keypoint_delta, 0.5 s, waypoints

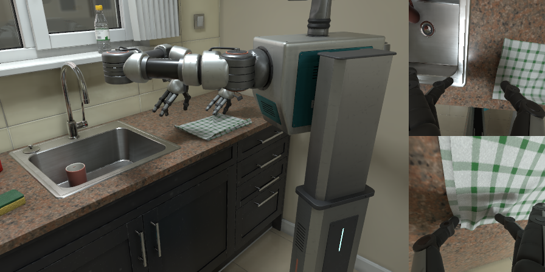R 77 552 1625, -33 94 -3, -57 -22 -79, 67, tips 0 -43 145, 23 100 131, 0 42 147, -23 102 129. L -129 436 1326, -14 99 9, 69 3 72, 90, tips 0 55 145, 23 -103 129, 0 -52 147, -23 -102 129. Base. Camera 750, -1 39 92, 100 2 0

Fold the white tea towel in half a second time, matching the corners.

R526464515494497501506502502t500500501i500503497m500499500r500501500 L500500501503500504496500497t500500500i500500500m500499500r500500500 B500500500
